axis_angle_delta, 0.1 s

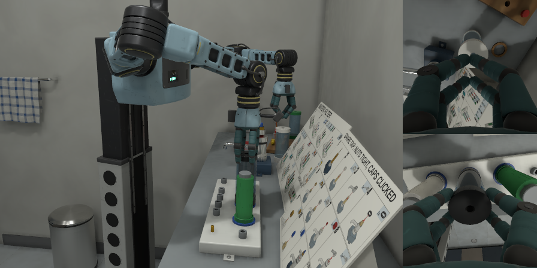R 422 -185 175, 0 -1 -100, 16 -99 1, 41, tips 18 -29 130, 19 29 131, -19 29 131, -19 -28 131. L 418 324 199, 0 0 -100, 87 50 0, 0, tips 18 6 130, 19 -7 130, -19 -7 130, -19 6 130. Base. Camera 676 -1070 464, -39 89 -24, 92 40 0

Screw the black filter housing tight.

right position: 0.0 0.0 -0.1; rotation: -0.02 0.06 1.00 1.0; gripper: 2.6; thumb: 0.0 0.3 -0.1; index: 0.0 -0.4 -0.1; middle: 0.0 -0.4 -0.1; ring: 0.0 0.5 -0.1
left position: 0.0 0.0 0.0; rotation: 0.95 0.32 -0.02 0.1; thumb: 0.0 -0.2 0.0; index: 0.0 0.4 -0.1; middle: 0.0 0.3 -0.2; ring: 0.0 -0.3 -0.2
base: 0.0 0.0 0.0
